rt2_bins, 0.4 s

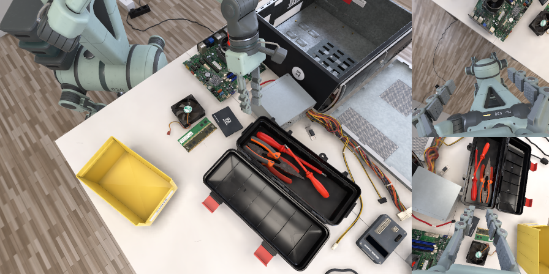R 673 -416 206, 21 -36 -91, -63 -76 16, 29. L 372 23 327, 0 0 -100, 0 -100 0, 116. Camera 610 -748 764, -8 37 -92, 99 9 -5

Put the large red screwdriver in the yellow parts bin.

0 149 121 88 123 131 143 191 128 128 128 128 128 128 0
